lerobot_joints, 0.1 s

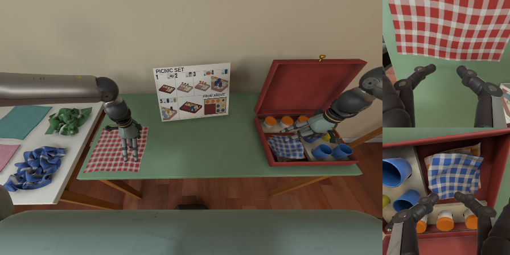R joints 107 77 -117 94 -79 3 17, 459 -528 124, 2 0 -100, 1 100 0, 26, tips 0 -22 145, 23 103 129, 0 21 146, -23 102 129. L joints 104 48 -123 113 -66 0 -27, 464 266 83, -1 1 -100, 100 1 -1, 35, tips 0 27 145, 23 -102 129, 0 -25 147, -23 -102 129. Torso joints 773. Base. Head 0 54. Camera 127 -1 669, 58 0 -81, 0 -100 0
{"right_j1.pos": 107.0, "right_j2.pos": 77.0, "right_j3.pos": -116.7, "right_j4.pos": 93.7, "right_j5.pos": -78.6, "right_j6.pos": 2.9, "right_j7.pos": 16.8, "right_grip.pos": 20, "right_thumb_x.pos": 0.0, "right_thumb_y.pos": -22.4, "right_thumb_z.pos": 145.0, "right_index_x.pos": 23.0, "right_index_y.pos": 102.6, "right_index_z.pos": 128.9, "right_middle_x.pos": 0.0, "right_middle_y.pos": 20.9, "right_middle_z.pos": 146.4, "right_ring_x.pos": -23.0, "right_ring_y.pos": 102.0, "right_ring_z.pos": 129.5, "left_j1.pos": 103.7, "left_j2.pos": 48.1, "left_j3.pos": -123.0, "left_j4.pos": 113.4, "left_j5.pos": -66.0, "left_j6.pos": -0.4, "left_j7.pos": -27.1, "left_grip.pos": 28, "left_thumb_x.pos": 0.0, "left_thumb_y.pos": 27.3, "left_thumb_z.pos": 145.2, "left_index_x.pos": 23.0, "left_index_y.pos": -102.3, "left_index_z.pos": 129.4, "left_middle_x.pos": 0.0, "left_middle_y.pos": -25.5, "left_middle_z.pos": 146.9, "left_ring_x.pos": -23.0, "left_ring_y.pos": -102.4, "left_ring_z.pos": 128.9, "t1.pos": 773.0, "forward.pos": 0.0, "left.pos": 0.0, "turn_left.pos": 0.0, "pan.pos": -0.1, "tilt.pos": 54.3}

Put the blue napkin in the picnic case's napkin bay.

{"right_j1.pos": 107.3, "right_j2.pos": 76.4, "right_j3.pos": -116.3, "right_j4.pos": 94.2, "right_j5.pos": -79.9, "right_j6.pos": 2.9, "right_j7.pos": 17.8, "right_grip.pos": 20, "right_thumb_x.pos": 0.0, "right_thumb_y.pos": -22.8, "right_thumb_z.pos": 145.0, "right_index_x.pos": 23.0, "right_index_y.pos": 102.4, "right_index_z.pos": 129.0, "right_middle_x.pos": 0.0, "right_middle_y.pos": 21.3, "right_middle_z.pos": 146.5, "right_ring_x.pos": -23.0, "right_ring_y.pos": 102.1, "right_ring_z.pos": 129.2, "left_j1.pos": 103.7, "left_j2.pos": 48.1, "left_j3.pos": -123.0, "left_j4.pos": 113.4, "left_j5.pos": -66.0, "left_j6.pos": -0.4, "left_j7.pos": -27.1, "left_grip.pos": 28, "left_thumb_x.pos": 0.0, "left_thumb_y.pos": 27.7, "left_thumb_z.pos": 144.9, "left_index_x.pos": 23.0, "left_index_y.pos": -102.6, "left_index_z.pos": 129.1, "left_middle_x.pos": 0.0, "left_middle_y.pos": -25.6, "left_middle_z.pos": 146.9, "left_ring_x.pos": -23.0, "left_ring_y.pos": -102.7, "left_ring_z.pos": 128.6, "t1.pos": 772.9, "forward.pos": 0.0, "left.pos": -0.2, "turn_left.pos": 0.0, "pan.pos": 0.0, "tilt.pos": 54.3}
